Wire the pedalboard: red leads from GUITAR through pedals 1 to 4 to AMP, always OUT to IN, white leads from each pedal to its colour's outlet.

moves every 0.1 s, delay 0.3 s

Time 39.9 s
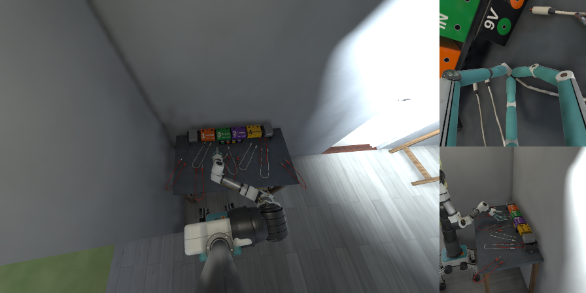C562 R491789393499564577500577436009t500483700i507501696m493501696e564743284

R534502517501494500500
R517502511
hold
R499499500
hold
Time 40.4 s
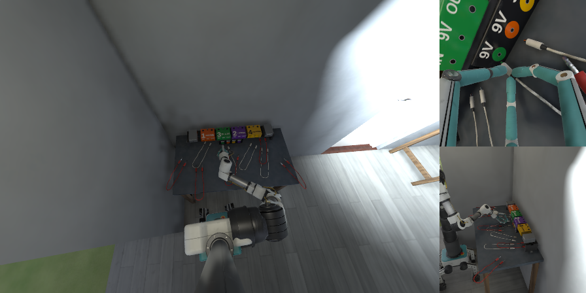C562 R504790399494563578505578437009t500483700i507501696m493501696e576738285

hold
R499499503500501500500
R499499506
R499499508
R499499507500501500500
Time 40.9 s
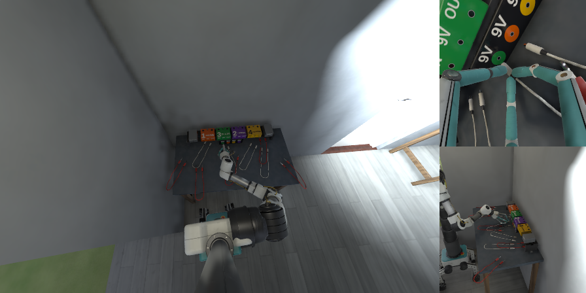C562 R504790400494563578505578437009t500483700i507501696m493501696e576738285

R499499506
R499497506499500500500
hold
hold
hold
